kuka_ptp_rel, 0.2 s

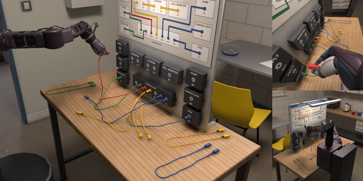R joints 97 52 -98 93 57 -78 156, 622 -285 1076, 64 29 -71, 0 -93 -37, 3, tips 12 29 105, 13 50 106, 5 38 53, -8 36 47, -18 35 43. Torso joints 710. Base. Camera -136 -1566 1568, 54 71 -45, 79 -61 0

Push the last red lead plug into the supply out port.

PTP_REL {A1 0.00, A2 -1.19, A3 -0.21, A4 -1.62, A5 0.52, A6 0.10, A7 -0.20}
GRIP(0.0)
SET_torso({t1 1.1})
